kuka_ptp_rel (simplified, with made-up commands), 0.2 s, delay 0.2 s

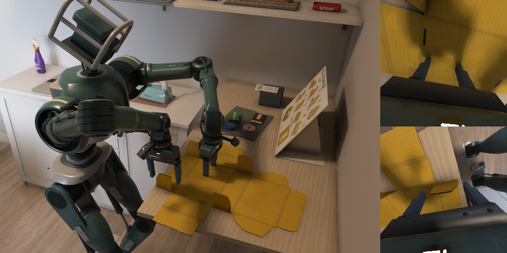R joints 127 30 -125 129 -79 61 7, 344 -115 973, 11 -2 -99, -98 15 -11, 92. L joints 100 17 -109 90 -80 75 -119, 464 38 930, 0 0 -100, -15 -99 0, 60. Torso joints 390. Base. Camera 692 -993 1726, -25 83 -51, 95 30 3

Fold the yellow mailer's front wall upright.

R: PTP_REL {A1 0.75, A2 0.63, A3 0.87, A4 -1.95, A5 1.81, A6 1.66, A7 -2.70}
R: GRIP(78.0)
L: PTP_REL {A1 -0.14, A2 -0.03, A3 -0.04, A4 -0.15, A5 -0.05, A6 -0.07, A7 -0.10}
